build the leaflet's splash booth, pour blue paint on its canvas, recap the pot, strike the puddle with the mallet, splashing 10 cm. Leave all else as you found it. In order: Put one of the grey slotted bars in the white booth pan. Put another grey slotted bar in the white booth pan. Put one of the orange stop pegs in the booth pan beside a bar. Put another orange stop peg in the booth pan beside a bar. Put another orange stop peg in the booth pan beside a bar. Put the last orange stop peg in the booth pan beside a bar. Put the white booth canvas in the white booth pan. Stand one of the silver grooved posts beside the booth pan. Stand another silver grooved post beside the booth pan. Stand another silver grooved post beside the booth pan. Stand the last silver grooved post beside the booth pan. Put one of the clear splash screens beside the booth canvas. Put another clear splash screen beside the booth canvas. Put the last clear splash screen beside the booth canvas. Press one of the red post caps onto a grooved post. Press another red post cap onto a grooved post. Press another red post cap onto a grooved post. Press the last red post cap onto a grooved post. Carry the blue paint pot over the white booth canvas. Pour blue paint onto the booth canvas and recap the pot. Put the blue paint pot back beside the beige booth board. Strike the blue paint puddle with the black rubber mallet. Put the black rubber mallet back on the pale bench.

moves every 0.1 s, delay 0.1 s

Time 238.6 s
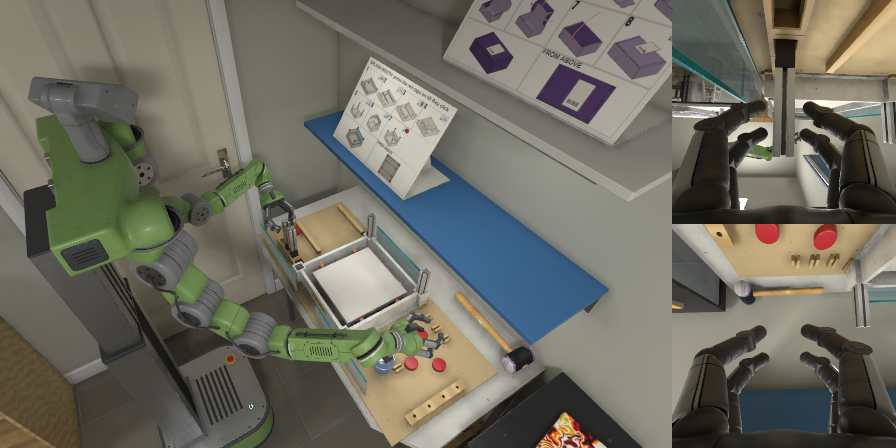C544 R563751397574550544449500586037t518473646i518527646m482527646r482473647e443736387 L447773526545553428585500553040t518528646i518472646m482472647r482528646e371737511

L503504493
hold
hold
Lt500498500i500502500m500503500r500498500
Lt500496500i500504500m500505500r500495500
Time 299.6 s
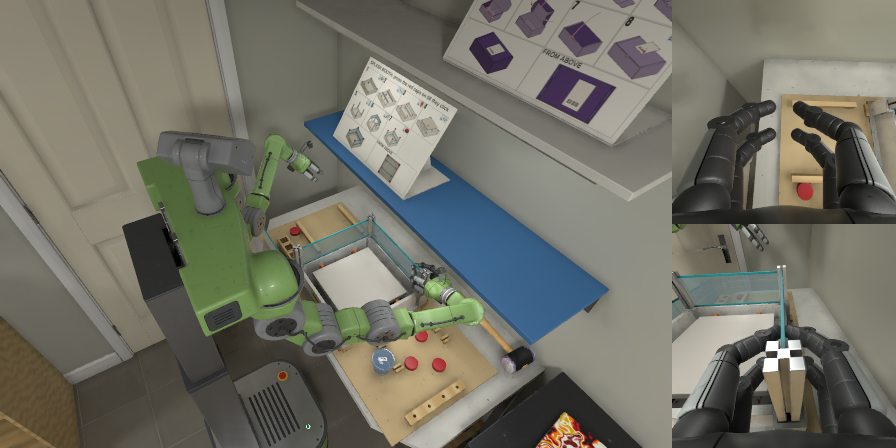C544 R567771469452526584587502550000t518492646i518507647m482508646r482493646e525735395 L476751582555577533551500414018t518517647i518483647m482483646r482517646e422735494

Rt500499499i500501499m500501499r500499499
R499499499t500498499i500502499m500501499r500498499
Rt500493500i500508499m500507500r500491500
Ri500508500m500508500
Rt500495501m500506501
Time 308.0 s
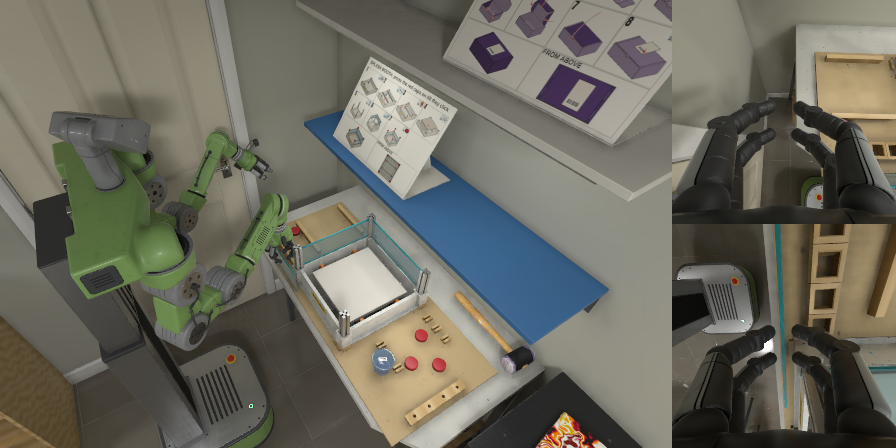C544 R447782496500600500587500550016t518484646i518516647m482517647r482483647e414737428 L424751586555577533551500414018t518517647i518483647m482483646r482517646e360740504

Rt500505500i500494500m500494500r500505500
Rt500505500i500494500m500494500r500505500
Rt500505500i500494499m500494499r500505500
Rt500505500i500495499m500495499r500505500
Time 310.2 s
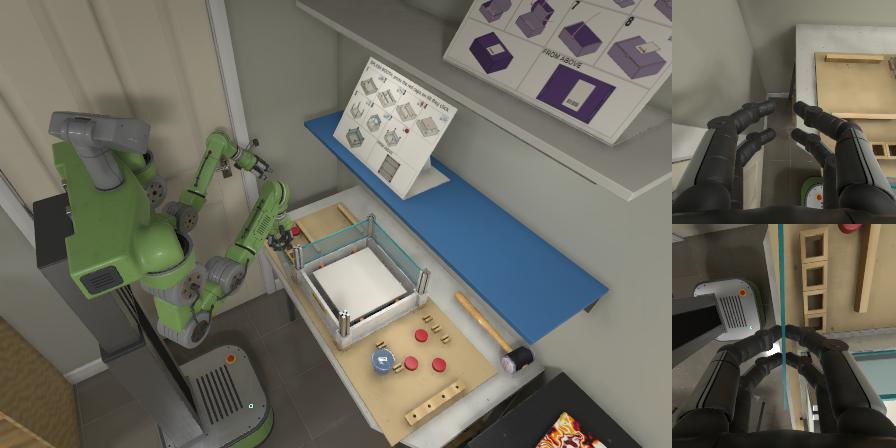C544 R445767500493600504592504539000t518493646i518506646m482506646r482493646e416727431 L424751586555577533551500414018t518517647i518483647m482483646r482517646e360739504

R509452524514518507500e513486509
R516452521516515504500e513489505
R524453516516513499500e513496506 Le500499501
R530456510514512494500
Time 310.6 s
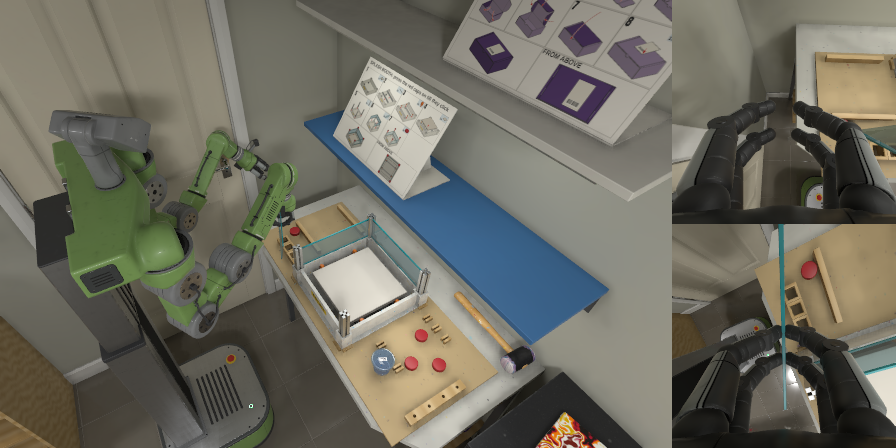C544 R449746511487596525598510515000t518493646i518506646m482506646r482493646e422720435 L424751586555577533551500414018t518517647i518483647m482483646r482517646e360740504

R535461502510512488500
R539465493505513484500
R541475482497516486500
R543483473491518490500
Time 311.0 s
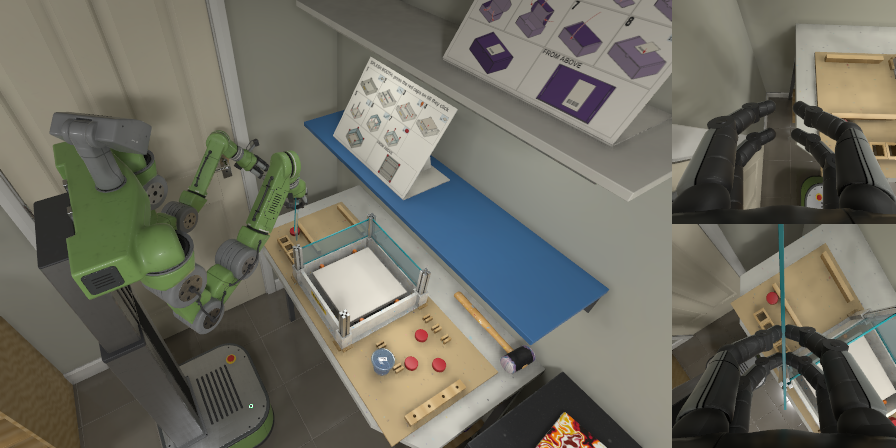C544 R464729514507592539600494497000t518493646i518506646m482506646r482493646e426718437 L424751586555577533551500414018t518517647i518483647m482483646r482517646e360740504

R543493467487520495500
R542500463486522500500
R541506460488524505500
R540509459491525507500e521482496
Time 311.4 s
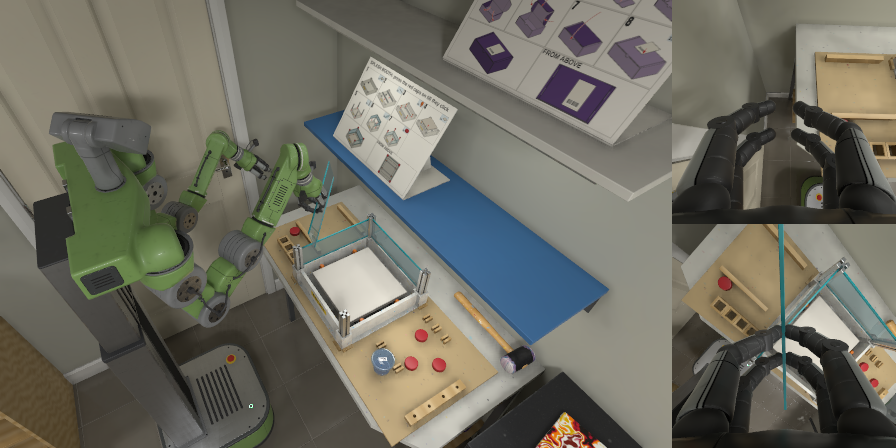C544 R483726501522596519594484471000t518493646i518506646m482506646r482493646e430709438 L424751586555577533551500414018t518517647i518483647m482483646r482517646e359740504

R538512459494526508500e524487494 Le500499500
R536512458496525509500
R534511456498522508500e524493487
R532508454499518506500
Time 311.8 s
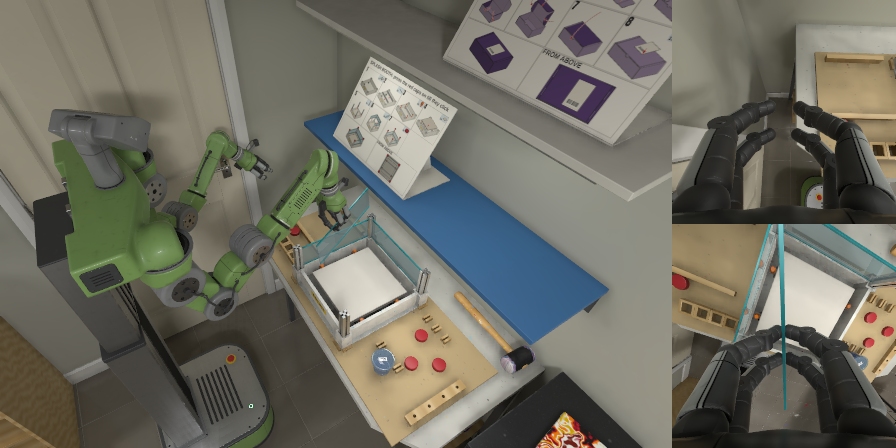C544 R499731483513599502579491439000t518493646i518506646m482506646r482493646e440702435 L424751586555577533551500414018t518517647i518483647m482483646r482517646e359739504

R531505452500515505500
R529503451500512504500
R527501450500510502500
R526500449501509501500e517500480
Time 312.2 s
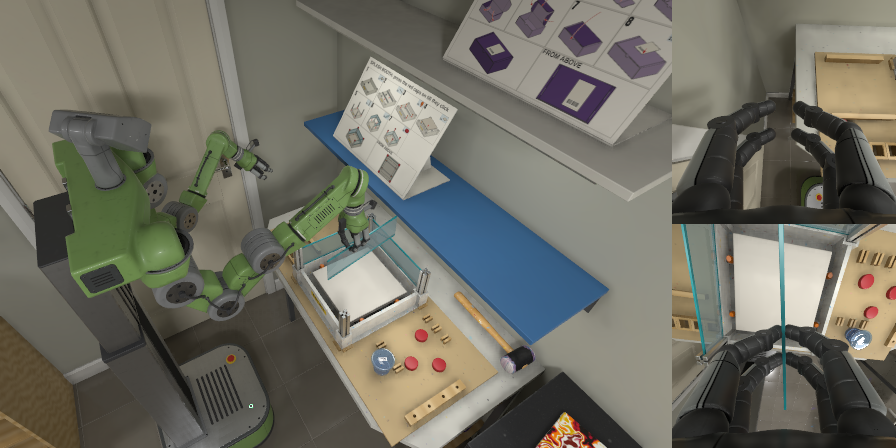C544 R513734463504600499563497422000t518493646i518506646m482506646r482493646e448699427 L424751586555577533551500414018t518517647i518483647m482483646r482517646e359739504

R525499449501508501500e518500479
R524498450500507501500e519499481
R520499458500505501500
R515502469500504501500
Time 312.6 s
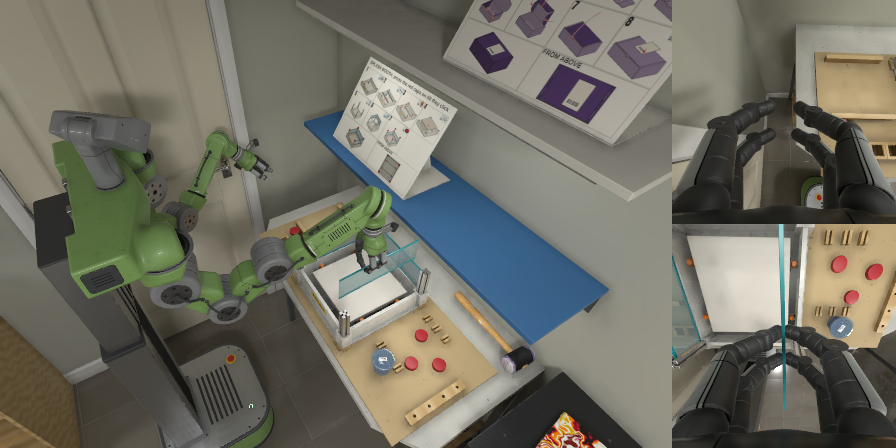C544 R524734442501600500553500415000t518493646i518506646m482506646r482493646e455698418 L424751585555577533551500414018t518517647i518483647m482483646r482517646e359740504

R507501484
R501499495
hold
hold
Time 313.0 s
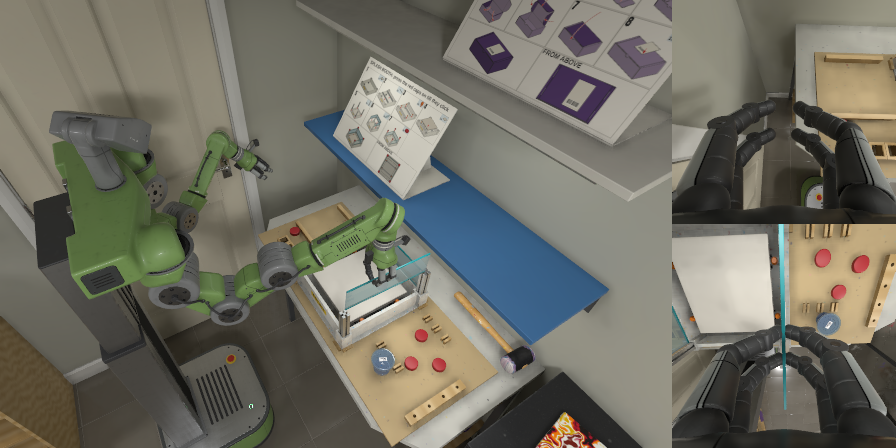C544 R529735434499600500550501413000t518493646i518506646m482506646r482493646e458698414 L424751585555577533551500414018t518517647i518483647m482483646r482517646e359740504

R498499500500500499500
hold
R499501499500499499500
R499505500499499497500
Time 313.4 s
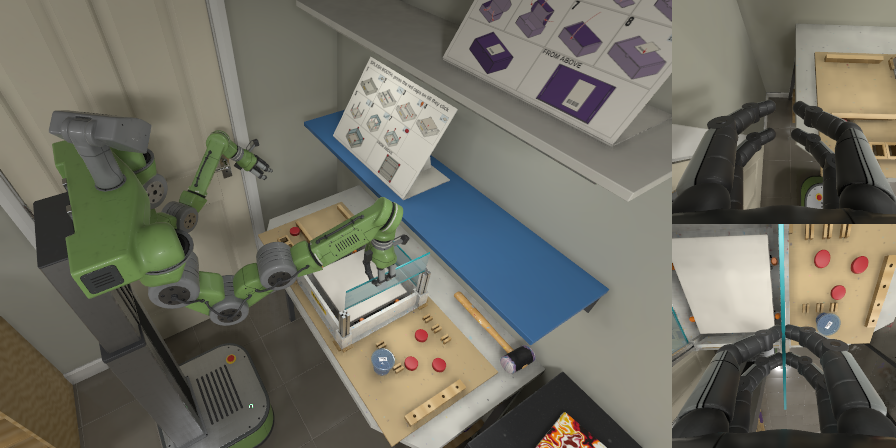C544 R528735434500600500550500413000t518493646i518506646m482506646r482493646e458698414 L424751585555577533551500414018t518517647i518483647m482483646r482517646e359740504

R499507500499499497500
R498507500
R499506500
R499507500
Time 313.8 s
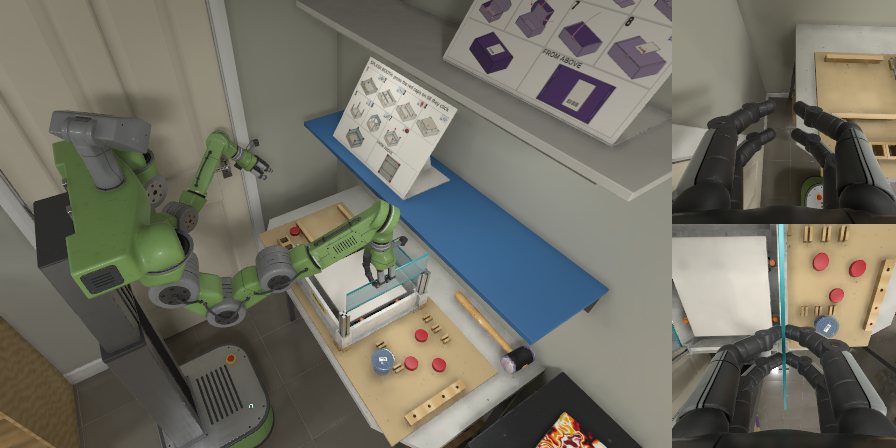C544 R528738434503600499551498414000t518493646i518506646m482506646r482493646e457702415 L424751585555577533551500414018t518517647i518483647m482483646r482517646e359740504

R499505499
hold
R499499499500500499500
hold
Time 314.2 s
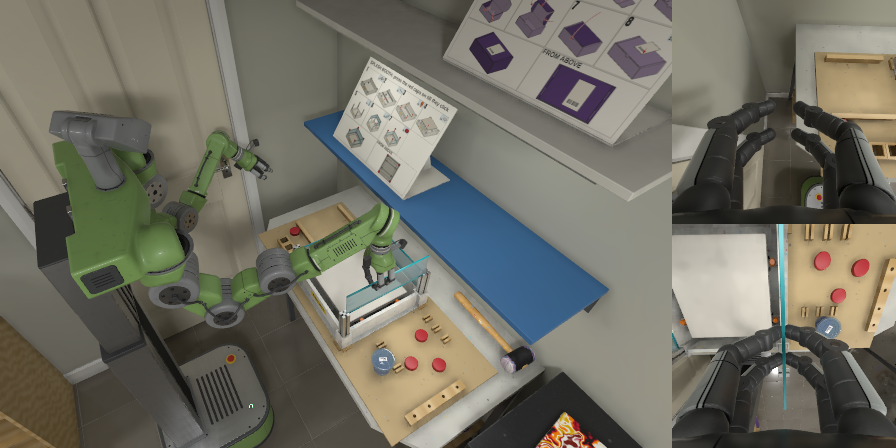C544 R529740434503600499551498414000t518493646i518506646m482506646r482493646e457704415 L424751585555577533551500414018t518517647i518483647m482483646r482517646e359740504

hold
R498509499t500525484i500462473m500464475
R498521499
R499528500
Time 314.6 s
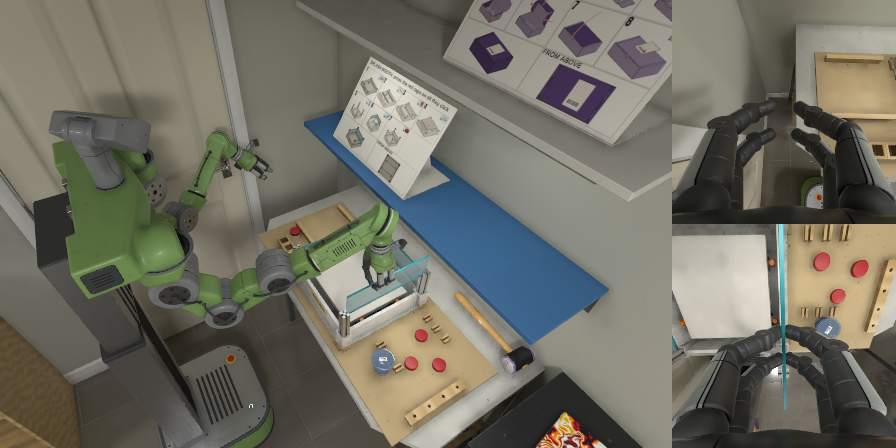C544 R529742434504600499551497414000t518493646i518506646m482506646r482493646e457706414 L424751585555577533551500414018t518517647i518483647m482483646r482517646e359740504

R499528500
R499529500
R498528499
R498523499500500500500
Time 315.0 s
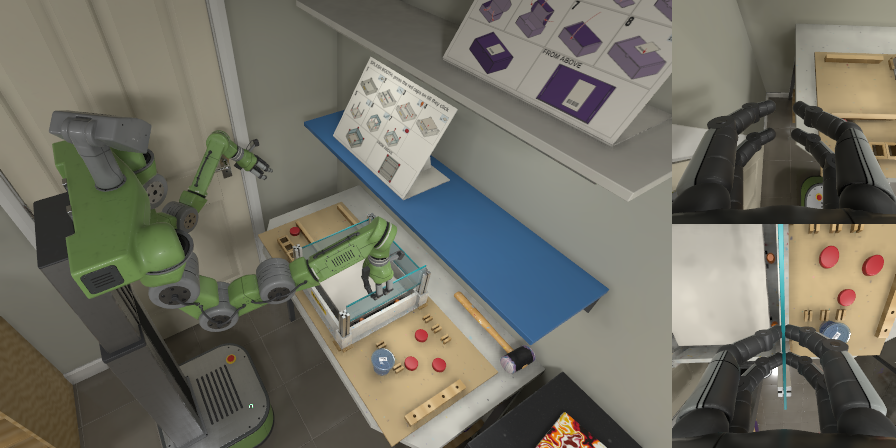C544 R529754434503600499551497414000t518493646i518506646m482506646r482493646e456715414 L424751585555577533551500414018t518517647i518483647m482483646r482517646e359740504

R499518499
R499513500
R499510499
R499506500
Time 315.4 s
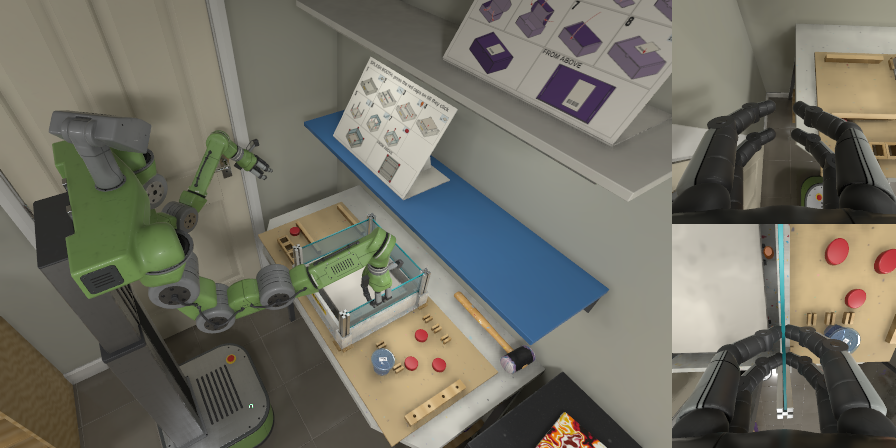C544 R528763434503600499551497414000t518493646i518506646m482506646r482493646e455721414 L424751585555577533551500414018t518517647i518483647m482483646r482517646e359740504

hold
hold
R499499499
Rt500520489i500470481m500471483r500527484
Rt500507497i500489495m500489496r500510496
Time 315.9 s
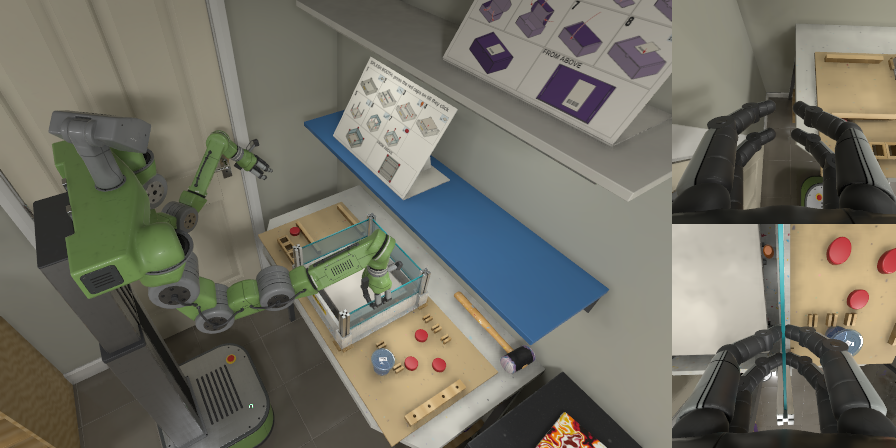C544 R528765434503600499551497414000t518493646i518506646m482506646r482493646e455722414 L424751585555577533551500414018t518517647i518483647m482483646r482517646e359740504

Rt500499500i500501500m500501500r500499500
Rt500499500i500501500
Rt500499499i500501499m500501499r500499499
Rt500498499i500501499m500502499r500499499
Rt500495500i500507500m500507500r500495500
Rt500492500i500510500m500510500r500492500
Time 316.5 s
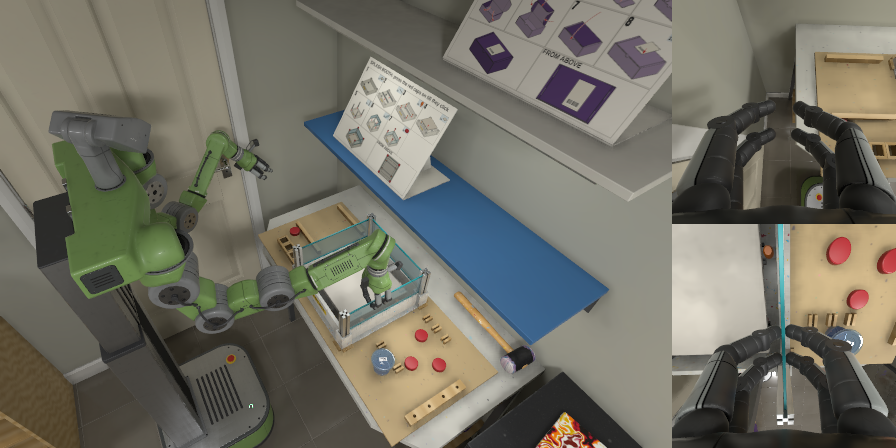C544 R528765434503600499551497414003t518490646i518509646m482509646r482490646e455722414 L424751585555577533551500414018t518517647i518483647m482483646r482517646e359740504

Rt500495501i500507501m500507501r500493501
Ri500503500m500503500r500496501
R499497500t500497500i500503500m500503500r500496501
R499488499500499500500t500492500i500508500m500508500r500492500
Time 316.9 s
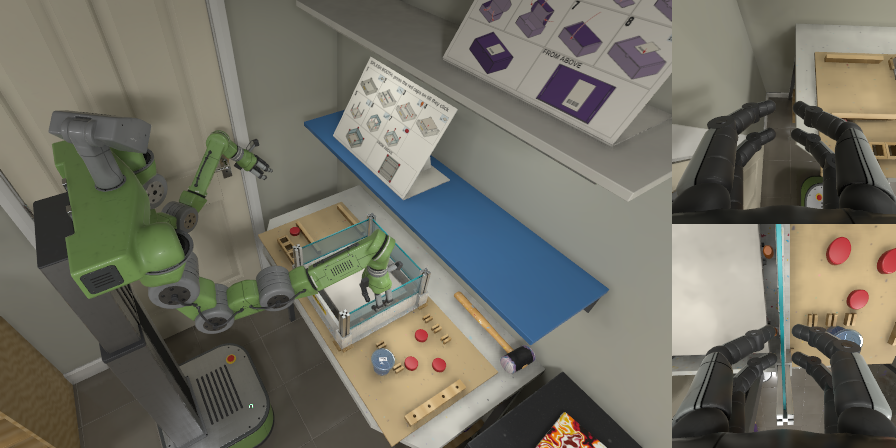C544 R528765434503600499551497414018t518483647i518517647m482517647r482483646e455722414 L424751585555577533551500414018t518517647i518483647m482483646r482517646e359740504

R499478499500497500500t500486500i500514500m500514500r500487500
R500480498498487499500t500484500i500517500m500517500r500484500
R502486496496476497500
R506491493495470496500t500494500
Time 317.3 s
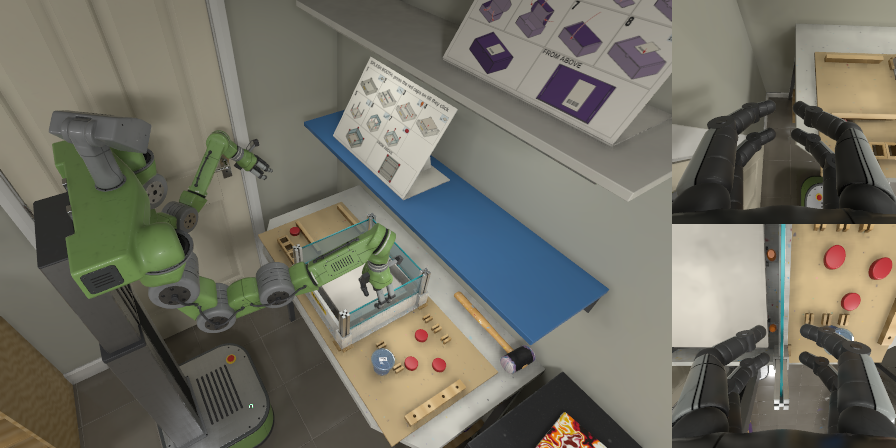C544 R529758434504600498558496419043t518470647i518529647m482529647r482471647e455718414 L424751585555577533551500414018t518517647i518483647m482483646r482517646e359740504

R510493489495468497500
R514495486495467497500
R515498484495466497500r500499500
R515502484495467497500
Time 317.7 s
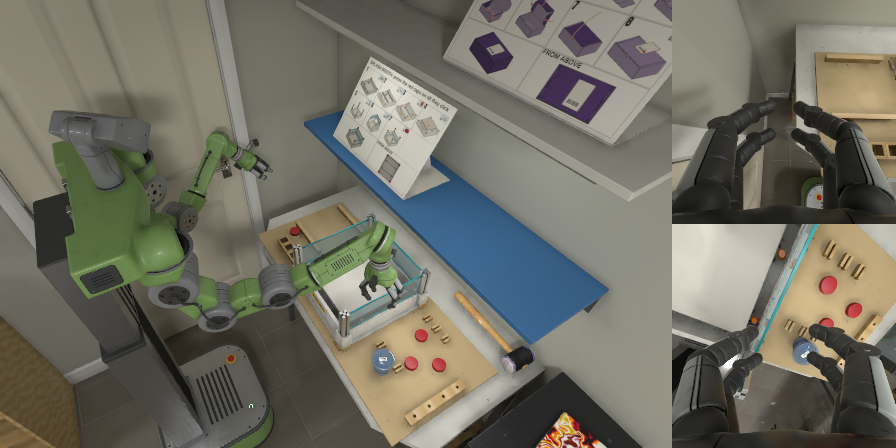C544 R533755430511599494588488454055t518464647i518536647m482536646r482465647e457721414 L424751585555577533551500414018t518517647i518483647m482483646r482517646e359740504

R514506484494467497500
R513509486494467497500
R512512487494467497500
R510515487494467497500
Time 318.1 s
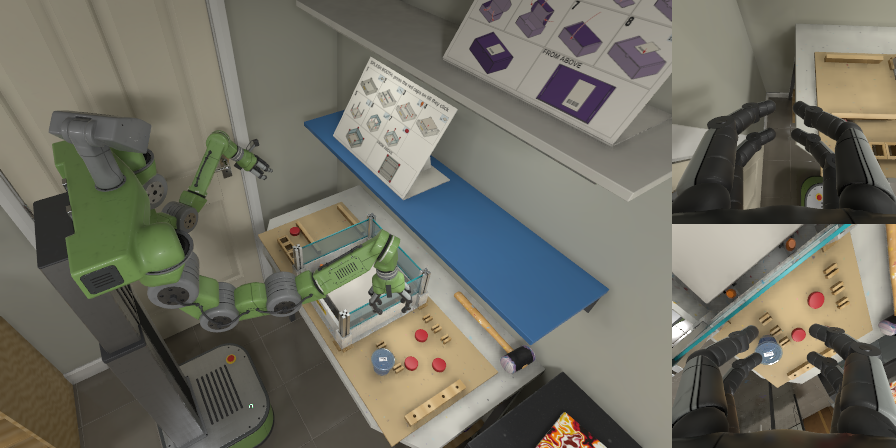C544 R540758423517598493598483503056t518464647i518536647m482536646r482464647e460727412 L424751585555577533551500414018t518517647i518483647m482483646r482517646e359740504

R509517487494466496500
R508517486494466496500
R507518485494467496500
R507519486494467495500
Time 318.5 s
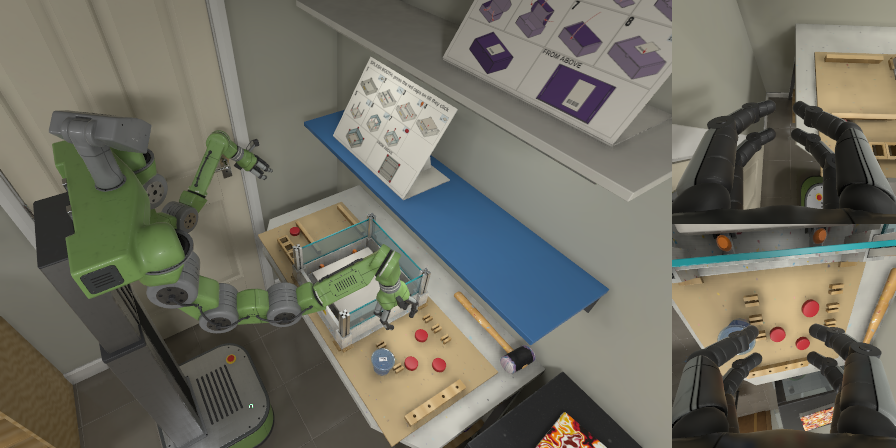C544 R545765418525597495584481551056t518464647i518536647m482536646r482464647e459735408 L424751585555577533551500414018t518517647i518483647m482483646r482517646e359740504

R507519486494467495500
R508518486494467496500
R508518487494467496500
R509518487494466495500
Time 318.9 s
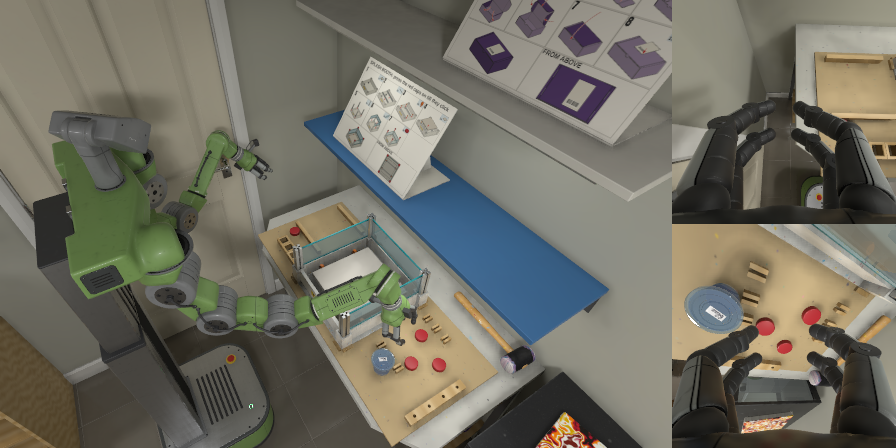C544 R549773412531595501549483586056t518464647i518536647m482536646r482464647e458742404 L424751585555577533551500414018t518517647i518483647m482483646r482517646e359740504

R510517487494466495500
R510516487494467496500
R510517487495467496500
R510516488495467496500
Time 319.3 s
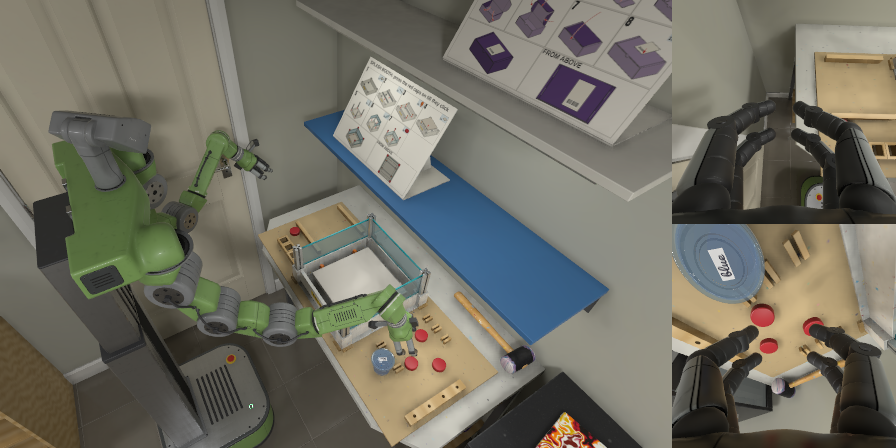C544 R553781407534593509501490599056t518464647i518536647m482536646r482464647e458745399 L424751585555577533551500414018t518517647i518483647m482483646r482517646e359740504

R510515488494469496500
R508512491495475497500
R505508493497482498500
R502503496498490498500
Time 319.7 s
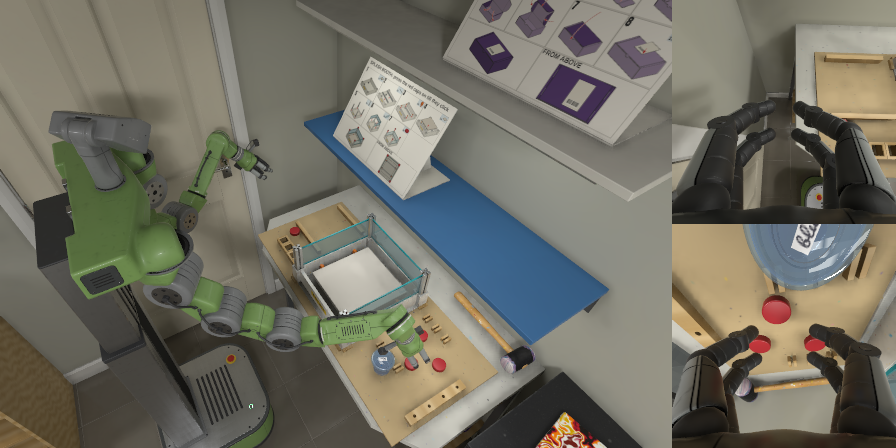C544 R558788402532593518458498591056t518464647i518536647m482536646r482464647e462743395 L424751585555577533551500414018t518517647i518483647m482483646r482517646e359740504

hold
R498499500
hold
hold
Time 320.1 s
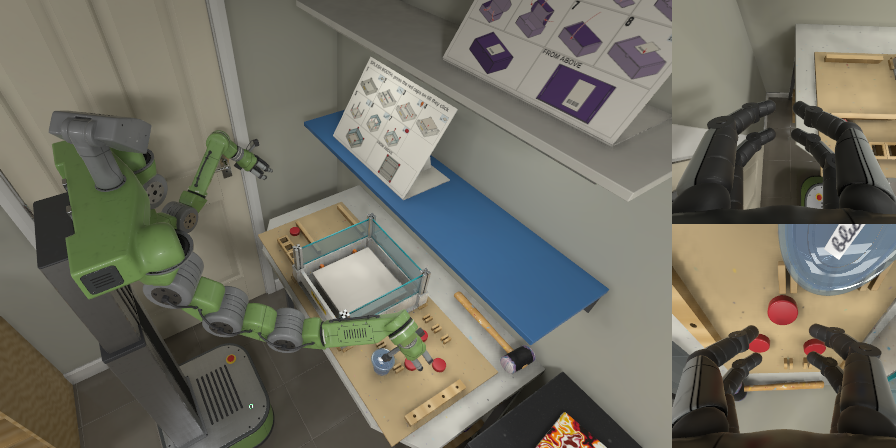C544 R559789401532593519450500587056t518464647i518536647m482536646r482464647e462743394 L424751585555577533551500414018t518517647i518483647m482483646r482517646e359740504

hold
R499499501
hold
R498499501
hold
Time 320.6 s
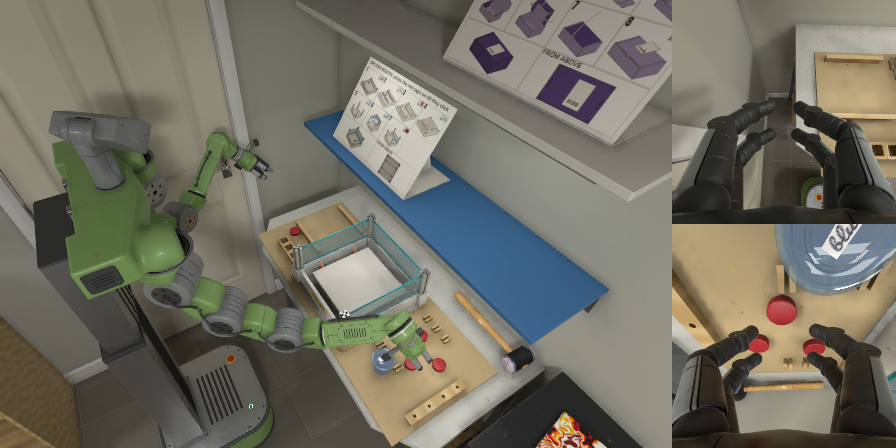C544 R559789402532593519450500587056t518464647i518536647m482536646r482464647e462743394 L424751585555577533551500414018t518517647i518483647m482483646r482517646e359740504

hold
hold
R500506500
R501513500
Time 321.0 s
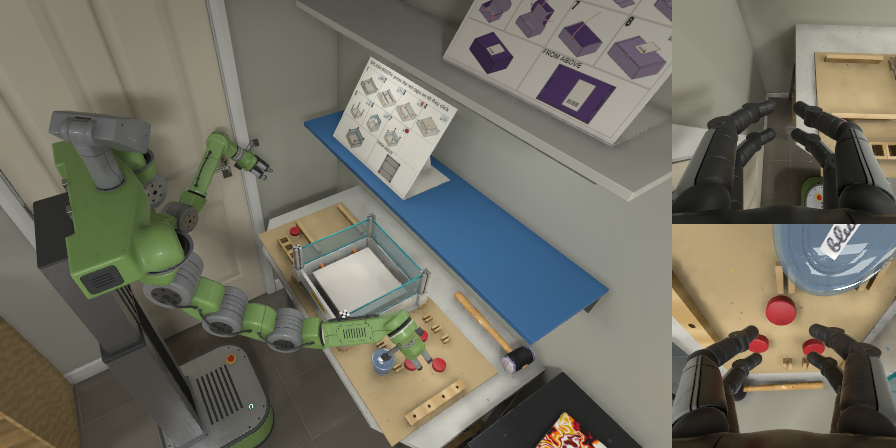C544 R559789402532593519450500587056t518464647i518536647m482536646r482464647e462743394 L424751585555577533551500414018t518517647i518483647m482483646r482517646e359740504

R502517501
R501517501500499500500
R501516500
R501515500
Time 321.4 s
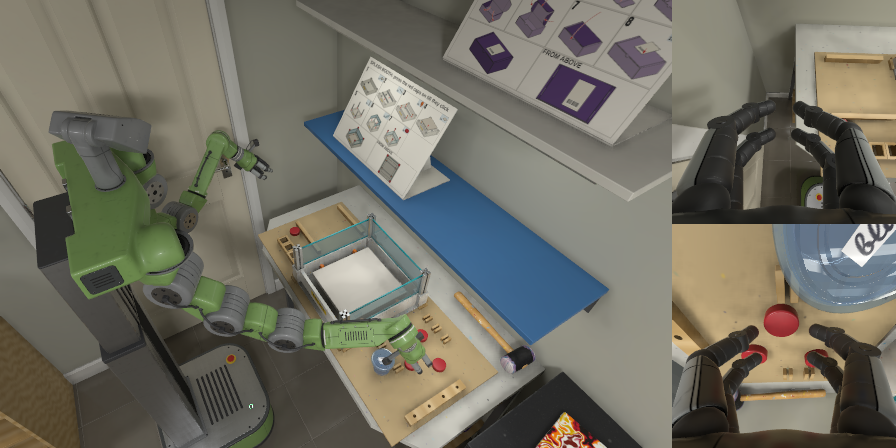C544 R560797402532593519449499586056t518464647i518536647m482536646r482464647e463743394 L424751585555577533551500414018t518517647i518483647m482483646r482517646e359740504

R500509500
hold
hold
Rt500503500i500497500m500497500r500503500
Rt500508500i500492500m500492500r500508500
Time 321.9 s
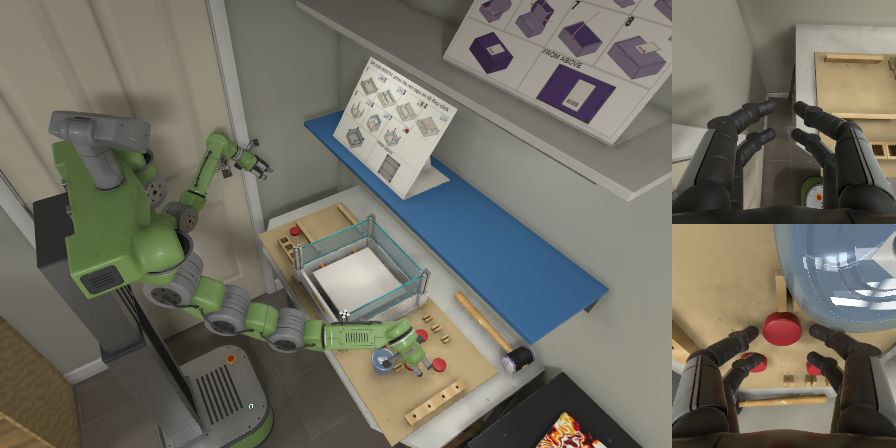C544 R560800402532593519449500586056t518464647i518536646m482536646r482464647e463743394 L424751585555577533551500414018t518517647i518483647m482483646r482517646e359740504

Rt500512500i500488500m500488500r500512500
Rt500511500i500488500m500488500r500512500
Rt500505500i500494500m500495500r500505500
Rt500502500i500498500
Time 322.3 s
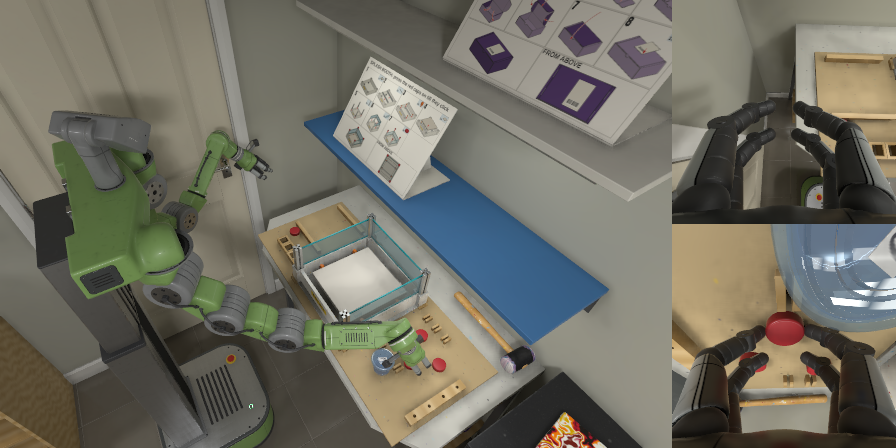C544 R560800402532593519449500586041t518473647i518530647m482526647r482474647e463743394 L424751585555577533551500414018t518517647i518483647m482483646r482517646e359740504

Rt500510496i500486496m500489496r500511496
Rt500519493i500473491m500477491r500523491
Rt500525490i500464485m500470486r500530486
Rt500523491m500479490r500521490
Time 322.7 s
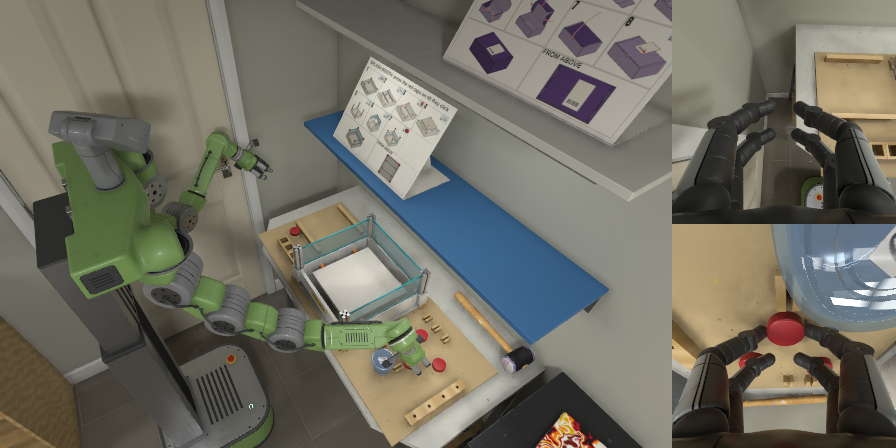C544 R560800402532593519449500586038t518475646i518529647m482514643r482486643e463743394 L424751585555577533551500414018t518517647i518483647m482483646r482517646e359740504

Rt500522492i500467488m500490497r500510497
Rt500519494i500471491m500495499r500506499
Rt500518494i500474492m500496499r500504499
R499497500t500511497i500483496m500504502r500496502
R498487501t500510497i500484496m500505502r500495502
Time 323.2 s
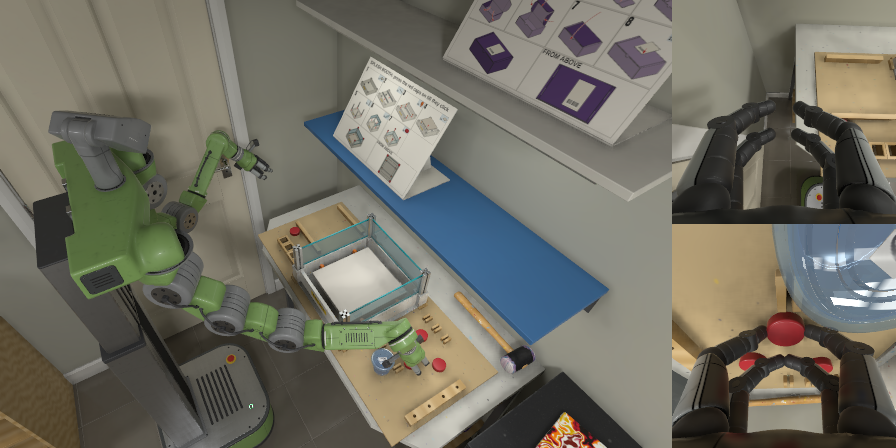C544 R560800402532593519449500586037t518476646i518529646m482506641r482494641e463743394 L424751585555577533551500414018t518517647i518483647m482483646r482517646e359740504

R497473503t500510498i500484497m500505502r500495502
R490459505500501500500t500511497i500483496m500503501r500497501
R481453508500501501500t500513496i500480495m500498499r500502499
R472453512499500502500t500515495i500478494m500495498r500505498
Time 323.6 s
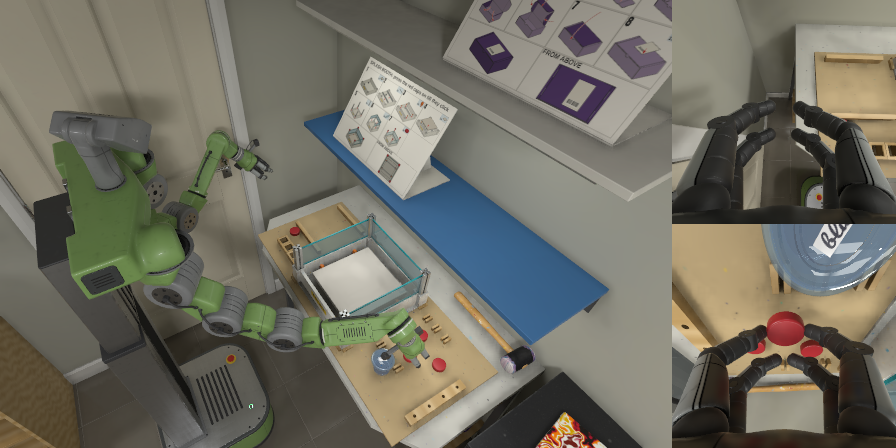C544 R557788404532593519450500587038t518475647i518529647m482511643r482489643e462743395 L424751585555577533551500414018t518517647i518483647m482483646r482517646e359740504

R466457515499499503500t500516495i500476493m500493497r500507497e489503507
R463461517500498503500t500517494i500475492m500494497r500506497e489504507
R462463518501497502500t500518494m500495498r500505498
R461465519501495502500t500516495i500477493m500498499r500502499
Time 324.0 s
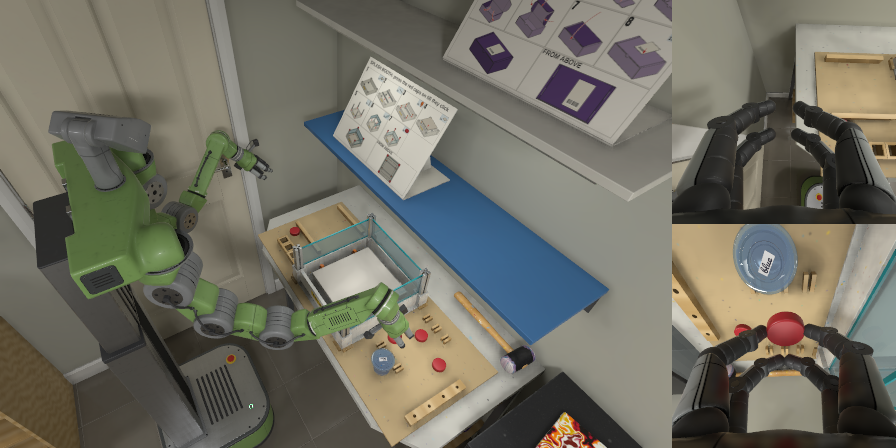C544 R543770410530593518449500586037t518475647i518529647m482507641r482494641e456745398 L424751585555577533551500414018t518517647i518483647m482483646r482517646e359740504

R460467520501493502500t500515495i500478493m500499500r500501500
R458468520501490501500t500514496i500479494m500500501r500499500
R456472519501488500500i500480495m500501501
R452480516501484499500t500513496r500499500
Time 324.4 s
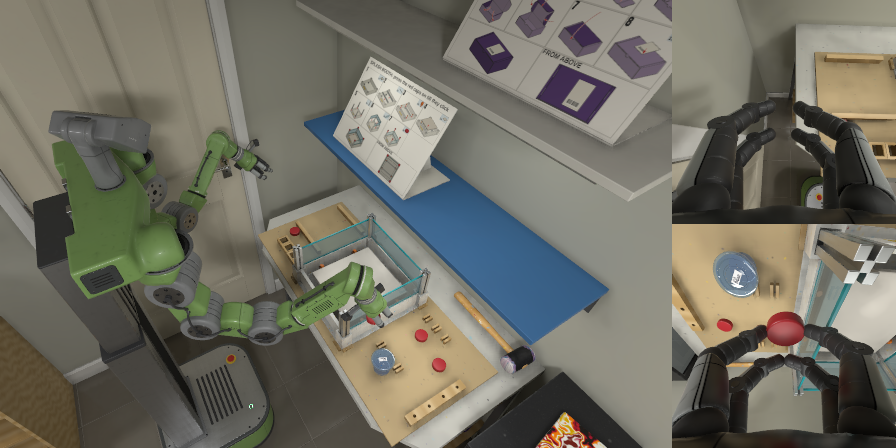C544 R526756418529593522440499580038t518475647i518529647m482507642r482493642e448744400 L424751585555577533551500414018t518517647i518483647m482483646r482517646e360740504

R450488512500482500500i500482495m500501500r500499501
R459499506500484501500t500512496m500502500r500498501
R471507502500488501500
R484507501i500482495
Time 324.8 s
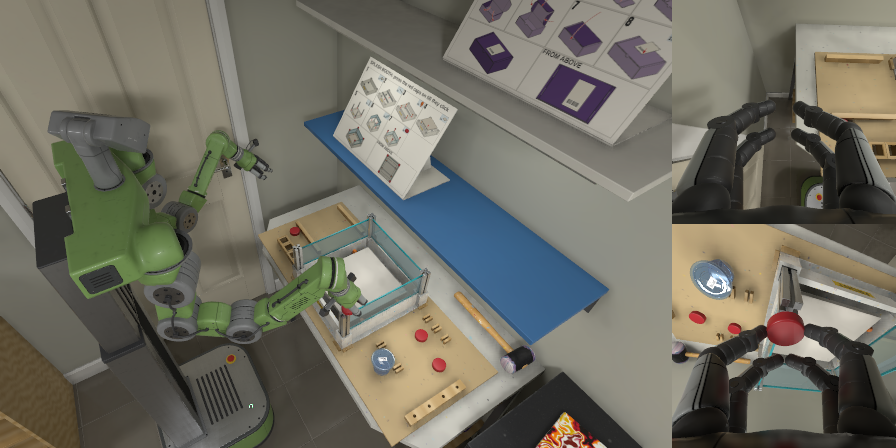C544 R507753423524593528424500565038t518475647i518529647m482509642r482491642e433742401 L424751585555577533551500414018t518517647i518483647m482483646r482517646e360740504

Rt500514496i500479494m500498499r500502499
R499501500501499501500t500513496i500480494m500499500r500502499
Rt500509497i500485496m500504501r500497501
Rt500508498i500488497m500507503r500493503
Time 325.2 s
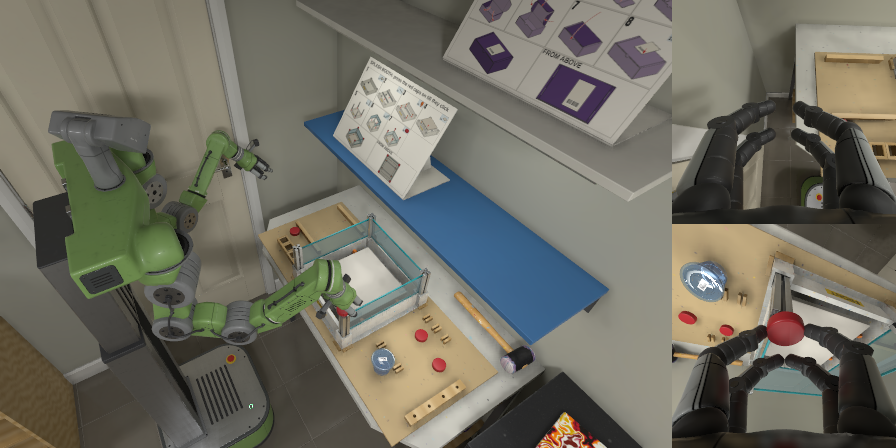C544 R505754423523593530421499562038t518475647i518529647m482508642r482492642e430743400 L424751585555577533551500414018t518517647i518483647m482483646r482517646e360740504

hold
Rt500510498i500486497m500501501r500498501
R499500499t500511497i500484496m500497499r500502499
R500500498
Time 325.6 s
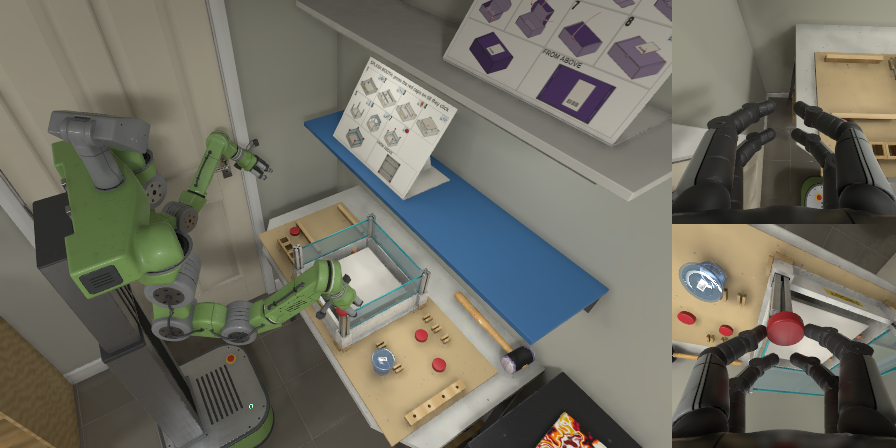C544 R505754423522593530421499562038t518475647i518529647m482514644r482486644e430743400 L424751585555577533551500414018t518517647i518483647m482483646r482517646e360740504

Rt500510497i500485496m500499499
Rm500501500r500499500
Rt500509498i500486497m500502501
Ri500487497m500502501
R499500498
R501502496500500499500t500509497
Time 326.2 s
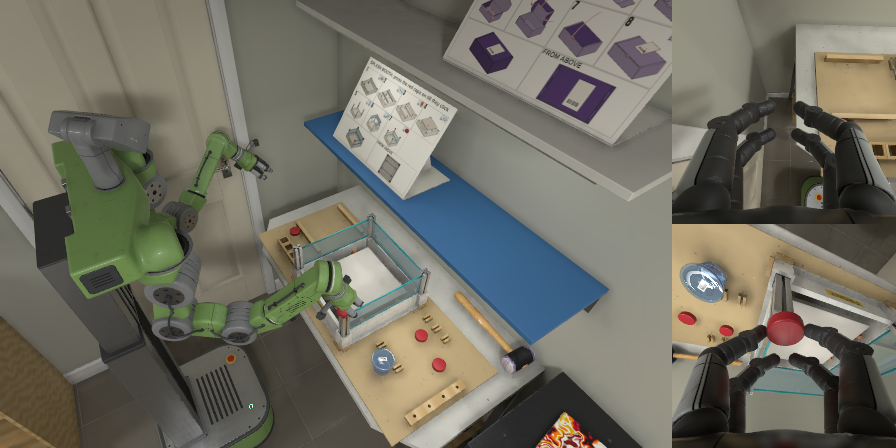C544 R505754423522593530421499562038t518475647i518529647m482513644r482487644e430743400 L424751585555577533551500414018t518517647i518483647m482483646r482517646e360740504

R501504496
R500505497m500501500r500499500e498503499
R499504498i500486497m500500499e497500499
R498503498t500510497i500485496m500498499r500502500e496499499 Le500500500
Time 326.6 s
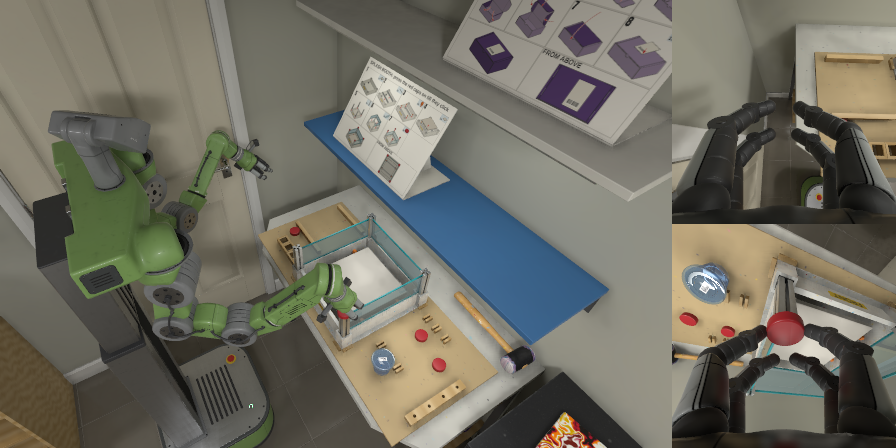C544 R506756422523593530421500562038t518475647i518529647m482514644r482487644e430744400 L424751585555577533551500414018t518517647i518483647m482483646r482517646e360739504

R498502498t500511497i500483496m500496499r500503499e496499499 Le500502501
R499503499t500512496i500482495m500496499r500505498e498501500
Rr500503499e500502500
R499501500t500511497i500483496m500499500r500501500
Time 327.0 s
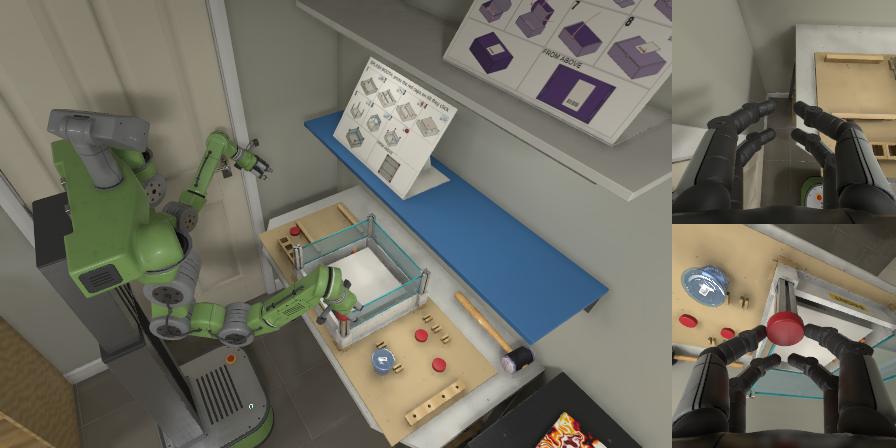C544 R505758421523593530421500562038t518475647i518529647m482511643r482489643e428744399 L424751585555577533551500414018t518517647i518483647m482483646r482517646e360740504

Ri500484496m500501500r500499501
Rt500510497m500502501r500498501
Ri500485496r500498501
Rt500505499i500492498m500501500r500499500
Rt500501500i500499500m500499499r500501499
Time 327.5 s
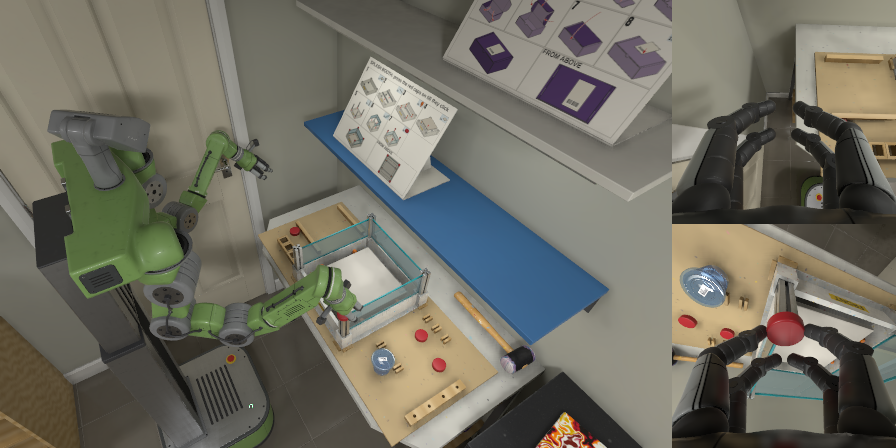C544 R505758421523593530421500562038t518475647i518529647m482511643r482489643e428744399 L424751585555577533551500414018t518517647i518483647m482483646r482517646e360740504

Rt500499500i500501500m500500499r500500499
Rt500498500i500501500m500501500r500499500
Rt500498500i500502500m500503501r500497501
Rt500498500i500503500m500503501r500497501
Rt500493499i500508499m500516502r500484502
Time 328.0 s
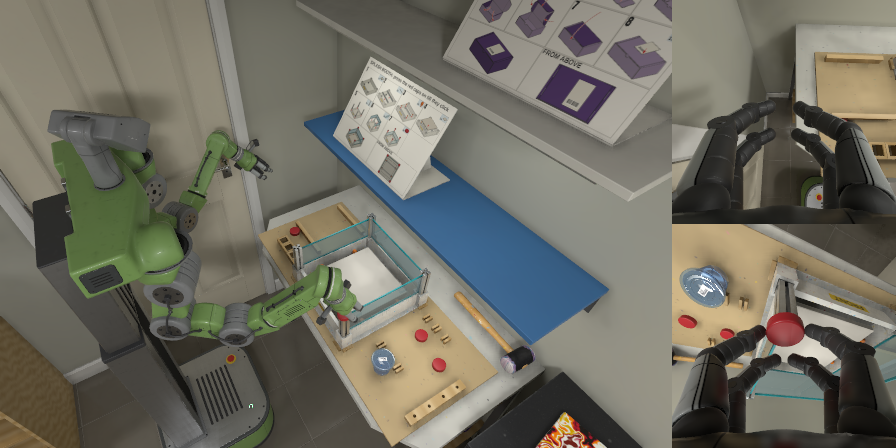C544 R505758421523593530421500562043t518472647i518531647m482512643r482488643e428744399 L424751585555577533551500414018t518517647i518483647m482483646r482517646e360740504

Ri500507500m500518503r500481503
Ri500503500m500517503r500483503
Rt500499500i500499500r500490501
Ri500496499m500505500
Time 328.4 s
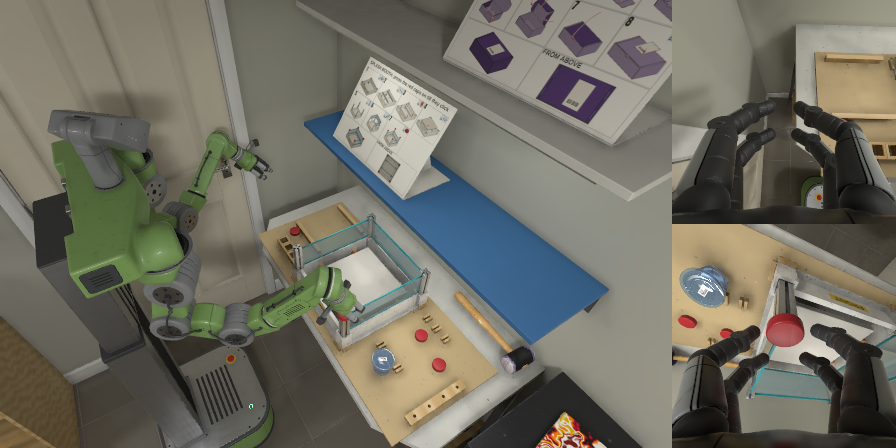C544 R505758421523593530421500562056t518466646i518538647m482528646r482471646e428744399 L424751585555577533551500414018t518517647i518483647m482483646r482517646e360740504

Ri500497500m500503500r500497500
R499495500i500498500
R497488502
R491487507
